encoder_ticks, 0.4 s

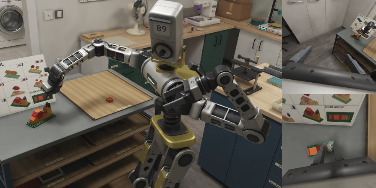R joints 97 49 -109 83 -112 77 94, 560 -379 125, 26 -37 -89, -81 -58 0, 27. L joints 101 132 -35 132 -40 80 -10, 202 344 453, 80 -30 -52, -42 -90 -13, 110. Torso joints 463. Base. Camera 663 1190 985, -34 -81 -47, -93 35 7
3146,2609,811,2995,774,2925,3112,27,3197,3547,1652,3546,1594,2954,1935,110,463,0,0,2048

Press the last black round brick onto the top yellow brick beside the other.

3245,2688,818,3172,799,3033,3159,77,3200,3549,1648,3549,1594,2953,1933,110,465,0,0,2048
